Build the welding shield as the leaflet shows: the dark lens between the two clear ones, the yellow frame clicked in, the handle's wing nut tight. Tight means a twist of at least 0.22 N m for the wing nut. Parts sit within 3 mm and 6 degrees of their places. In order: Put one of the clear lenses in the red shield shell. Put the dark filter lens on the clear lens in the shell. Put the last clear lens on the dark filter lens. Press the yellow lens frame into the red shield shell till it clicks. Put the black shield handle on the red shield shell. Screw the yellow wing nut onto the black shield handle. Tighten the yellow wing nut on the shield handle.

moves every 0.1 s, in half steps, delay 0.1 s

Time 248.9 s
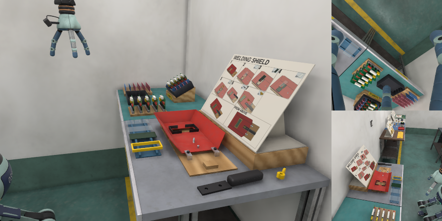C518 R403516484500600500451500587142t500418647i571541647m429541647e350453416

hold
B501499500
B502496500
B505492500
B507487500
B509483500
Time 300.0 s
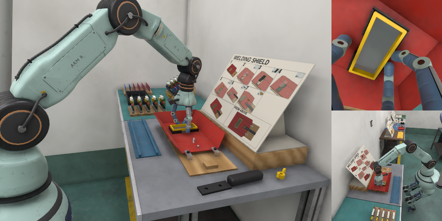C518 R520588469493600501475497597052t500429647i512509648m488510647e468486416

Rt500498500m494498501
Rt500497500
Rm496497502
Rm498496501
Rm500496501
R502496500m500496500
R500488502m500496500
R502470502m500497499
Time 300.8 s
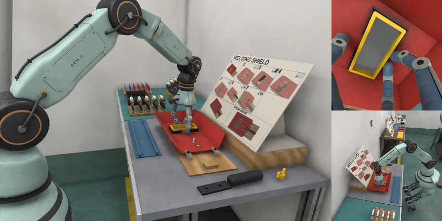C518 R520587469493600501475497597052t500427647i512509648m488508648e468485415

R502456500m500500499
R502468500t500501500m500502499
R500488500t500502500i501499499m499502500
R500500500
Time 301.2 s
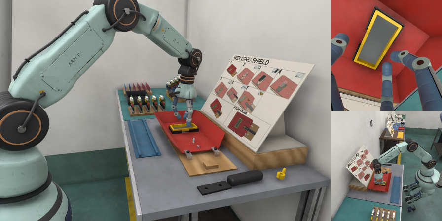C518 R521580469493600501476497597051t500428647i512509648m488508646e467483414

Rt500502500m499500500
Rt500524501i515508500m484508500
R502502494t500532500i521512500m478511500
R505502484500504500500
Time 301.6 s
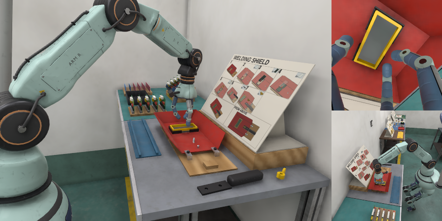C518 R521581469493600501475497597053t500447648i522513647m478513647e467483414

R512502467500530500500
R517500455500558500500
R522500446500576498500
R524502440498584498500
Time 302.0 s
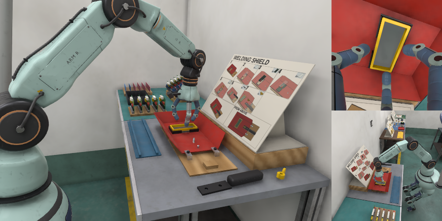C518 R525581460494600504514497599062t500461647i533520647m466519647e467480409

R524500440498586500500
R524502440498586500500
R524500438498586498500
R520500438498586498500
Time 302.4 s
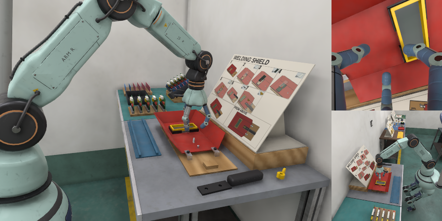C518 R530581446498600505571498570062t500461647i533520647m466519647e467477403

R522500438498588500500
R522500440498586500500
R524500438498588500500
R522500438498588500500
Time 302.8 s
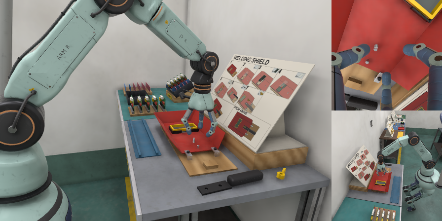C518 R535581433501600505599498511062t500461647i533520647m466519647e467474397

R522498438498586500500
R524496438498586500500
R524496436498588502500
R524498438498588502500
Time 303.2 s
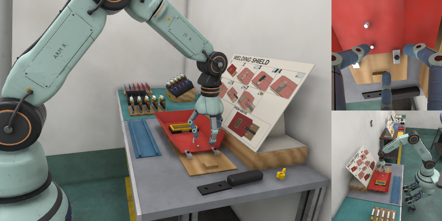C518 R540581419503600502584499446062t500461647i533520647m466519647e468474392

R526500440498586502500
R528500438498586502500
R528500434498586500500
R525498432498588500500
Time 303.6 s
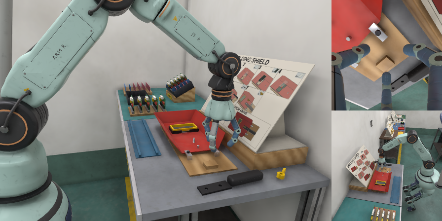C518 R546581405502600500533499406062t500461647i533520647m466519647e471475388

R524498436500586502500
R524500438500588502500
R524504440500586500500
R522506444500582500500
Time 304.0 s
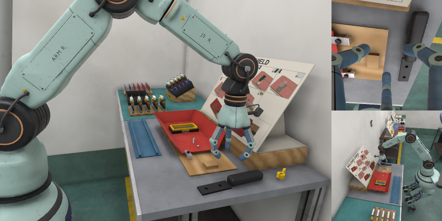C518 R551581391501600500468500405062t500461647i533520647m466519647e475477383

R519510451500570500500
R513512463500552500500
R508512477500526500500
R503514490500508500500
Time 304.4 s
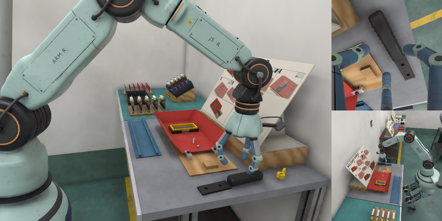C518 R554583382500600500434500425062t500461647i533520647m466519647e478479380

R502512496
R502508500
hold
hold
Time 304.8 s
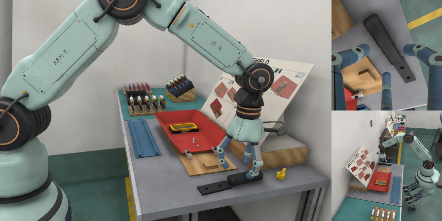C518 R555585382500600500434500425062t500461647i533520647m466519647e479480380

hold
R498512500
R496526502
R494528500
R496526498
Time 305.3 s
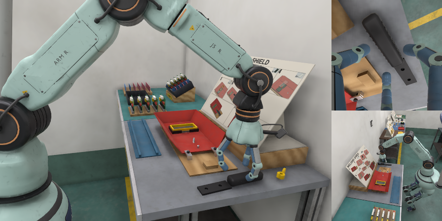C518 R554588382500600500434500425062t500461647i533520647m466519647e480481380

R498520498
R500516500
R502510500
R500508500
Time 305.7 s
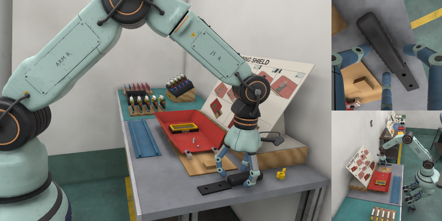C518 R554592382500600500434500425062t500461647i533520647m466519647e481482380

hold
hold
hold
Rt500515500i490494500m512494500
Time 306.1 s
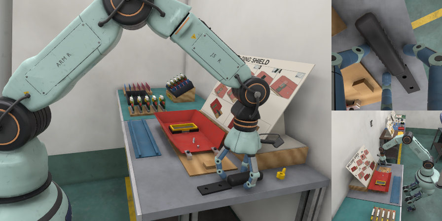C518 R554593382500600500434500425062t500461647i533520647m466519647e481483380

hold
Ri491494500m512493500
Rm507496500
Rt500505499i495496499m507496499
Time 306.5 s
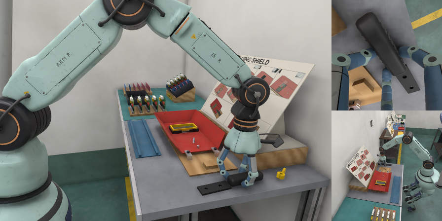C518 R554593382500600500434500425039t500474647i526515647m477513647e481483380

Rt500506499i492495498m509496499
Rt500507498i490493496m511495497
Rt500507498i488492496m511496497
Rt500506497i485491494m511498496
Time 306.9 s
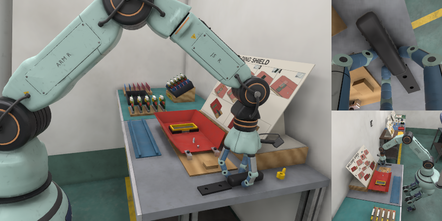C518 R554593382500600500434500425033t500477647i526515648m481508647e481483380

Rt500504498i483490493m509502496
hold
hold
R500492500
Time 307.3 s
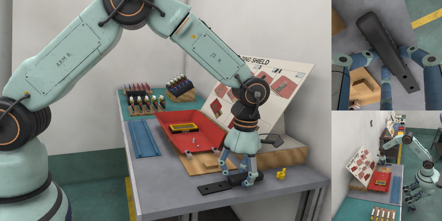C518 R554593382500600500434500425032t500477646i526515647m482509646e481483380

R498482500
R500462502
R500440504
R498426504498490500500
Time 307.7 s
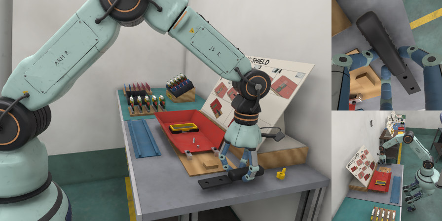C518 R554585382500600500434500425032t500477646i526514647m482509646e478479380

R498422504498474500500
R500436502500448500500
R502458498500424502500
R502468498500416500500
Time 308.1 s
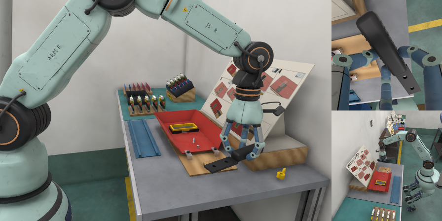C518 R554571383500600500466500406032t500477646i526514647m482509646e473475380

R500468498500414500500
R498466500498410500500
R498468504500412500500
R497470508500412500500
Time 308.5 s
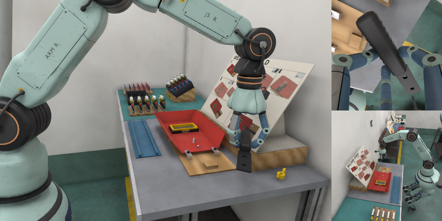C518 R553564383501600500532499405032t500477646i526514647m482509646e471473380

R495472510500412498500
R493472517500412498500
R491472519500412500500
R489478521500412500500
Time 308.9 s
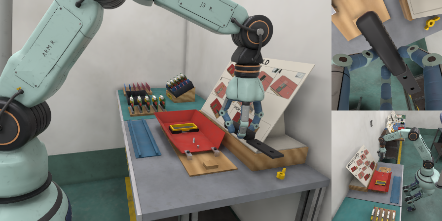C518 R552558386502600501584499446032t500477646i526514647m482509646e468471381

R489480521502412500500
R490482525502412500500
R490486529500410500500
R490492531500410500500
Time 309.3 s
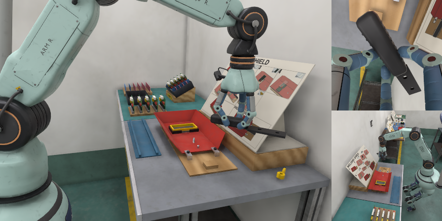C518 R550554392501600502599498510032t500477646i526514647m482509646e465469382

R488496531502410500500
R488500529502414502500
R486502531500414502500
R488504531500410500500
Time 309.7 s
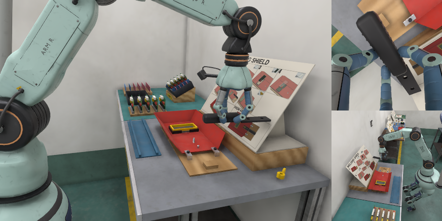C518 R547554398499600503571499570032t500477646i526514647m482508645e464469384

R488506529502412500500
R488512529502412502500
R490518527502412502500
R492520527500410500500
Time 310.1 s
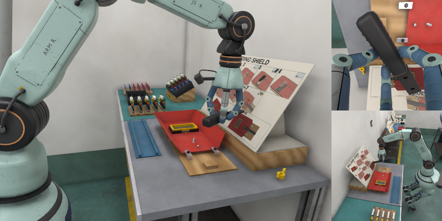C518 R544557405496600503512498599032t500477646i526514647m482508645e465470386

R494522522500410500500
R495526518500412502500
R497532514500414502500
R495548512502434500500
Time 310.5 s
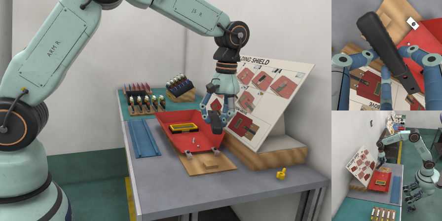C518 R543563409495600499447498585032t500477646i526514647m482508645e467472388

R495566512502456500500
R498566506500478500500
R500558502
R500542500
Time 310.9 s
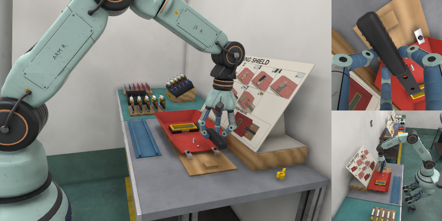C518 R543576410495600499431497572032t500477646i526514647m482508645e471475390

R498528498
R500518498
R502510500
R502506500
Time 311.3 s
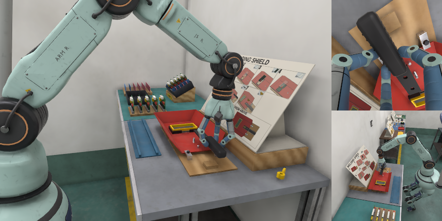C518 R543581410495600499431497572032t500477646i526514647m482508645e472477391

R500504500
hold
hold
hold
R488502497498498496500
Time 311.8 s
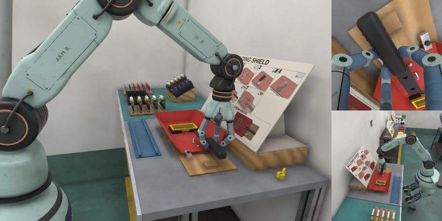C518 R543582410495600499431497572032t500477646i526514647m482508645e473477391

R476504494496498494500
R476504496496500496500
R484506497
R492506497
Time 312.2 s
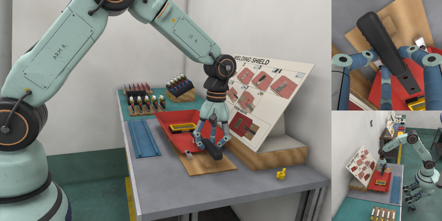C518 R538583409498600497431501572032t500477646i526514647m482508645e469474391

R496506498
R498508498
R498508500
R500504498
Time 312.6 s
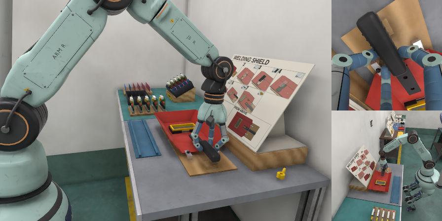C518 R538584409498600496431501572032t500477646i526514647m482508645e469474391

hold
R500500500
R502502504
R500502504
